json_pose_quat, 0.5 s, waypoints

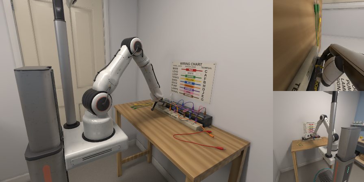R 726 257 50, 82 4 -57, -2 100 4, 0, tips 24 52 155, 26 79 157, 9 64 90, -15 60 80, -31 59 73. Base. Camera -81 -642 472, 48 84 -24, 87 -50 1
{"arm": {"position": [0.726, 0.257, 0.050], "rotation": [0.464, 0.000, 0.885, 0.023], "gripper": 0.000, "thumb": [0.024, 0.052, 0.155], "index": [0.026, 0.079, 0.157], "middle": [0.009, 0.064, 0.090], "ring": [-0.015, 0.060, 0.080], "little": [-0.031, 0.059, 0.073]}, "base": [0.000, 0.000, 0.000]}

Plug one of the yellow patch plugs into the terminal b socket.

{"arm": {"position": [0.724, 0.256, 0.044], "rotation": [0.463, 0.001, 0.886, 0.023], "thumb": [0.027, 0.066, 0.149], "index": [0.029, 0.066, 0.150], "middle": [0.009, 0.064, 0.089], "ring": [-0.015, 0.061, 0.079], "little": [-0.030, 0.059, 0.073]}}
